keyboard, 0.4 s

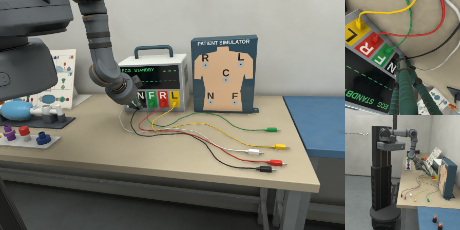R -179 372 909, 13 69 71, -13 73 -68, 15. Base. Camera 432, -4 43 90, 100 8 0

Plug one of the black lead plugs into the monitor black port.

> d2 w10 x15
